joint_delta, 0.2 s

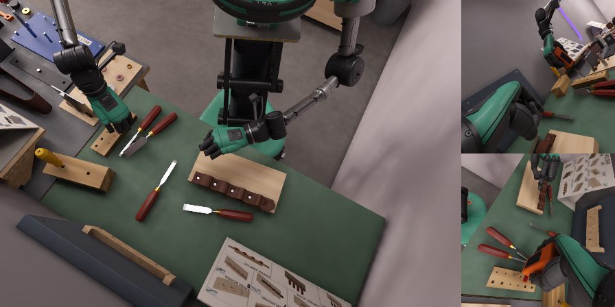R joints 40 95 -46 116 95 -62 -30, 368 -395 1005, -16 -29 -94, 63 70 -33, 36, tips 13 20 124, 21 71 125, 4 71 125, -13 69 122, -28 67 109. L joints 26 17 -45 98 74 -34 -46, 439 -141 969, 21 -61 -76, -24 73 -64, 0, tips 21 -44 81, 18 -48 124, 6 -44 74, -10 -40 66, -22 -39 60. Torso joints 341. Base. Camera 718 -75 1732, -33 2 -94, -6 100 4

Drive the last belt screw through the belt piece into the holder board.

R490517486519493532501485t502540485i499476492m500487496r501493498l500500500 L499501500501500500500500t500500500i499500500r500500500l500500500 B500500500
